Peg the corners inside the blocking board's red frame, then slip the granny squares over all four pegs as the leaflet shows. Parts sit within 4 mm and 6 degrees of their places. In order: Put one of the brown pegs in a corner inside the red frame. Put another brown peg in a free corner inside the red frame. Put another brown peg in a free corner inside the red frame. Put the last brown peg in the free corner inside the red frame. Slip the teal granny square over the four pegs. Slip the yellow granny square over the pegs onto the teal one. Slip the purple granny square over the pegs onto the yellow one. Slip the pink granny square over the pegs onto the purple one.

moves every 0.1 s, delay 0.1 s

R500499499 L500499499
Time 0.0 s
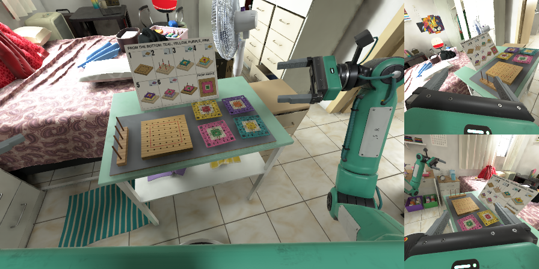C549 R551558355406524524517472595110e610623292 L380566322540518590581539456110e379635230

B497500506
B489499520
B478497539
B470495553
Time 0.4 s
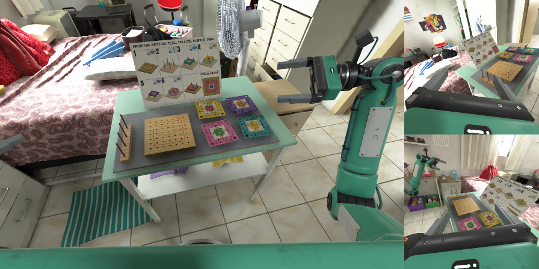C549 R551559355406524524517473595110e611623291 L380566321540519590581539456110e379635232

B467494559
B469495556
B475496546
B485497529
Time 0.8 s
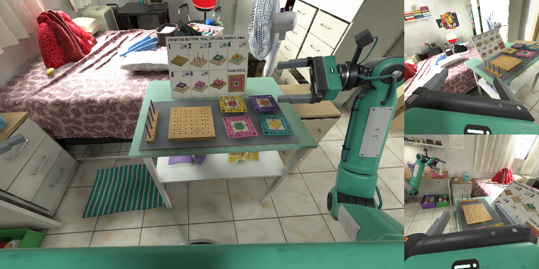C549 R551558355406524524517472594110e611623293 L380566322540518590581539456110e380635234

hold
hold
hold
hold
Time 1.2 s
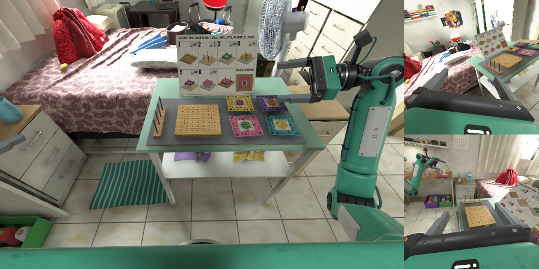C549 R551559355406524524517472595110e610623292 L380566322540519590581539456110e379635230

hold
R501499498 L501499498
hold
hold
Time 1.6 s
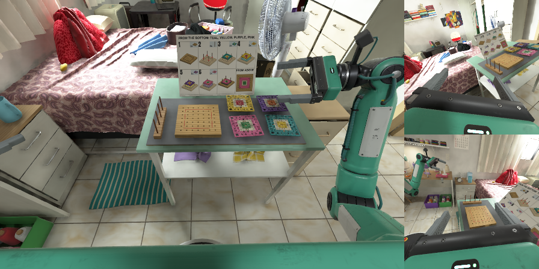C549 R551558355406524524517472595110e610623292 L380566322540518590581539456110e379635230

hold
R499504501497503500500 L500499499509504519500
R497510504493506500500 L500499499518508539500
R495515506489509500500 L501499499522510548500
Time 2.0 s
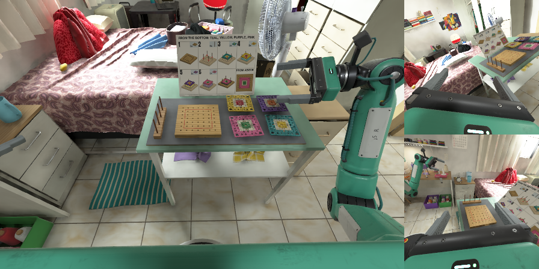C549 R551560356407525526520475595110e610624292 L380566322540518590571556457110e380635230

R494517507487510500500 L501499499522510548500
R495519507486511500500 L500499499522510548500
R495519508487511500500 L500499499522510548500
R495519508487511500500 L500499499521510548500e501501504
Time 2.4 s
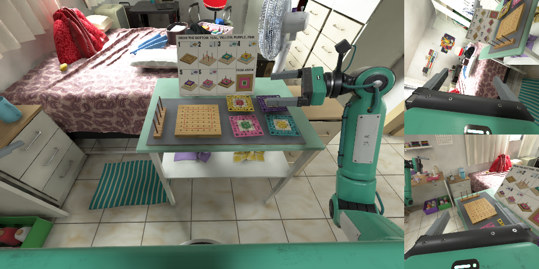C549 R549567359411531534533493594110e611626289 L380566322540518590509597476110e380635231

R494519507486511499500 L501499499521510548500
R494519507486511499500e497504498 L501499499522510548500
R494519507487511500500 L500499498522510548500
R494519507487511500500 L500499499522510548500
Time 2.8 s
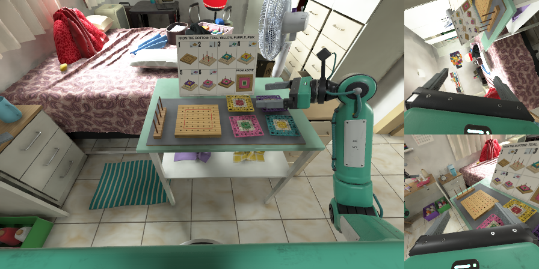C549 R546575362417539541548511587110e611627286 L380566322540518590443582509110e380636232

R495519507486511500500 L500499499522510548500
R495519507486511500500 L501500499522510548500
R495519507486511499500 L501499499522509549500
R494519506487511499500 L500499499522509548500
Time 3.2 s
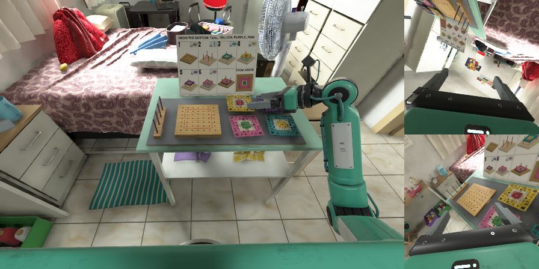C549 R543584366424547545561527575110e609628286 L380566322540518590409520537110e380636232

R495518506487511500500 L500499499522510548500e501501504
R496516504489509500500 L500499499522510548500
R497512503492507500500 L501499499522510548500
R498507502495504499500 L501499498522510549500
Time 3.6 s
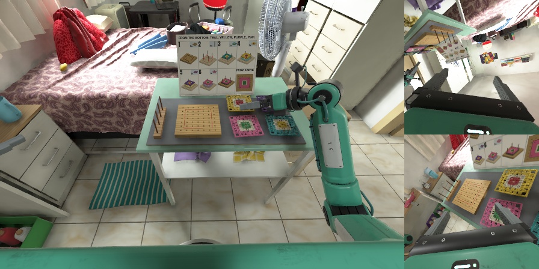C549 R541591368431556546571538560110e607629287 L380566322540518590427447543110e381636233

R499503500497502500500 L501499498522510549500
R501500500499501500500e496501501 L500499499522510548500
R501499499 L502500500520509545496
L509503504511508532500
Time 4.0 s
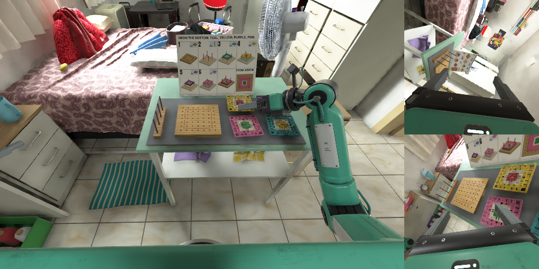C549 R541593369433558546573540556110e606629287 L380566322540518590487404525110e381636233

L517507509500507519494e489493504
L525510514494508513500
L529512516492509513494
L531514517492509514500
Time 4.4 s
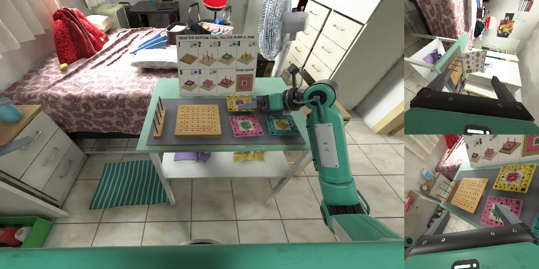C549 R541593369433558546573540556110e606629288 L388569327544530585519405524093e377633235

L531514517492509515494
L531514518492509515500
L530514518492509515493
L530514518492509515500e473469522
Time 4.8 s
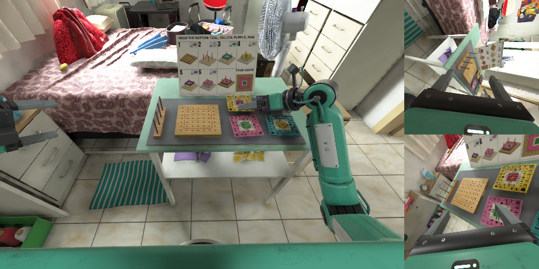C549 R541593369433558546573540556110e606629288 L401575335546549574542415531081e366624238

L530514517493509515494e476467526
L530513518494509515500e478466529
L529514518494509515493e482466534
L528514518495509515500e489470538
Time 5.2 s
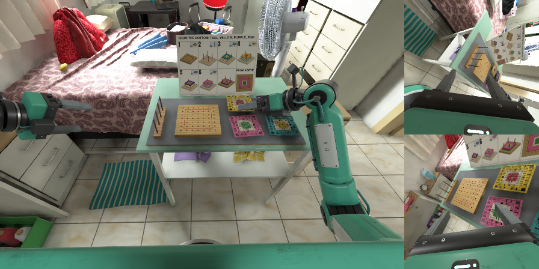C549 R541593369433558546573540556110e606629287 L413581343542566562564430532067e356610248

L527514519495509515494e499479544
L527513519496510515500e508488548
L528513520497510516493e516495550
L527513520498510516500
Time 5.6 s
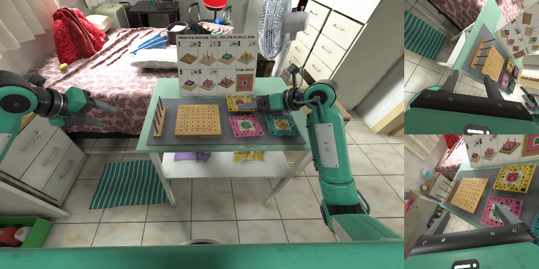C549 R541592369433558546573540556110e606629287 L424588351533579552582448526054e354600266

L527513520499511515494
L526514520500511515500
L525513521502511515494
L525513521502511515500
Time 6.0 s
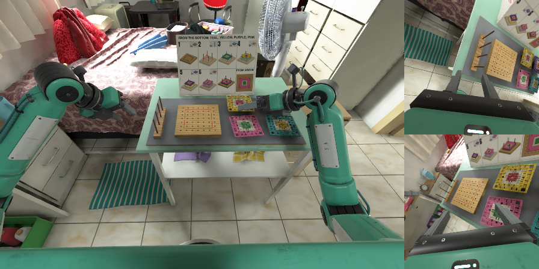C549 R541593369433558546573540556110e606629287 L435594360522586546594469513042e363600284

L525513521502511515493
L525514521502511515500
L524515520502511514500
L518518515501509511500
